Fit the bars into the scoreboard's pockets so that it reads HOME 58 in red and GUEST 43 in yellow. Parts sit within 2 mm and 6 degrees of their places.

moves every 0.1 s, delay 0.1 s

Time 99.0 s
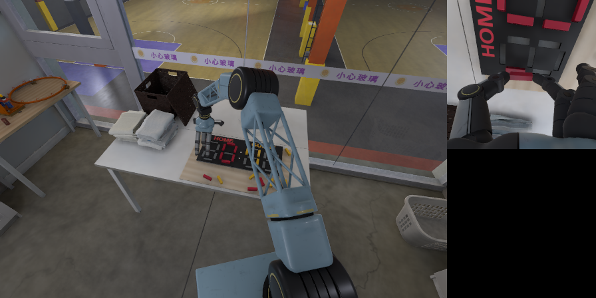C547 R476710468500600501482501402046t500464676i530611667m500533678r470611668e520576385

R525503466499503500500
R521505472499502500500
R517506479499502499500
R510506487
R503505494
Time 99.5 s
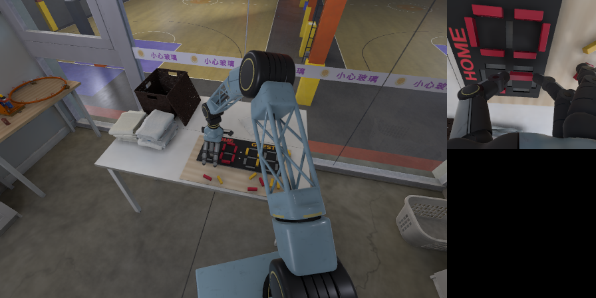C547 R487713453500600500478501402046t500464676i530611667m500533678r470611668e526564380

R500503499
R500502500
hold
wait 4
R500504500500501501500
R500508500500502501500
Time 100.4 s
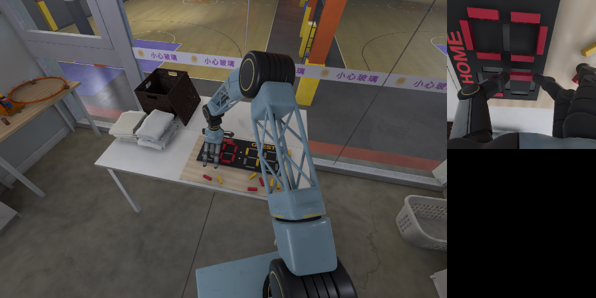C547 R488714453501600500478500402046t500464676i530611667m500533678r470611668e526564380

R500509500
R500508500
R500506500
R500504500
hold
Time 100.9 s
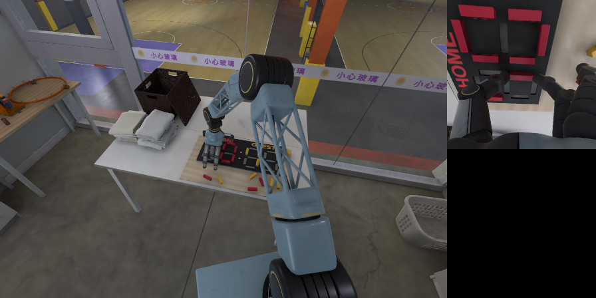C547 R487718453500600500476500403046t500464676i530611667m500533678r470611668e526567382

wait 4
Rt500502500m500498500
Rt500499500m500499500
Rm500501500
Rt500499500
Rt500499500m500501500
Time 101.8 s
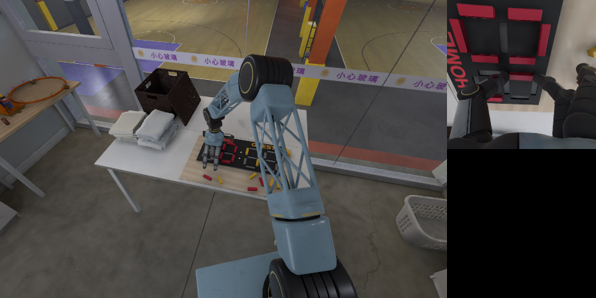C547 R487718453500600500476500403048t500463676i530611667m500534678r470611668e526567382

Rt500498500i500501499m500502500r500501499
Ri500507495m500503500r500506495
Ri500510493r500510493
Ri500509493r500510492
Ri500507494m500501500r500507494
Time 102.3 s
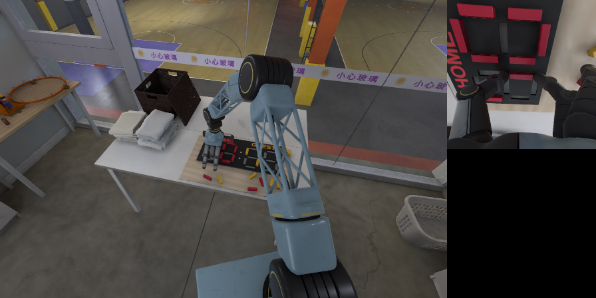C547 R487718453500600500476500403052t500461676i530618662m500536678r470618662e526567382

R500497500t500498500i500505496m500502500r500504496
R500491499i500504497m500502500r500503497
R499485494500501500500
R497482485500503500500
R494485475500506500500t500504500m500496500r500501500e490476484
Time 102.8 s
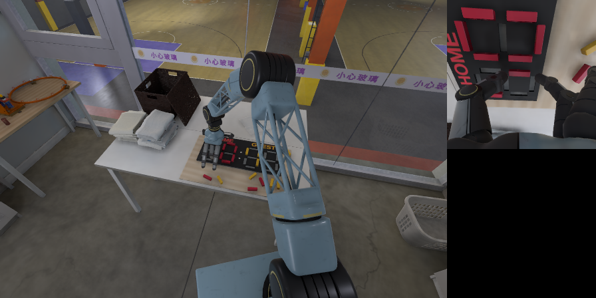C547 R487714451500600500475500403055t500460676i530625657m500538678r470624657e527564380

R491490465500508500500t500507500m500493500
R490495460500509500500t500510500m500490500
R490498458499509500500t500512500m500489500
R490500458499509499500t500512500m500488500
R489502458499509499500t500502500i500499501m500497500
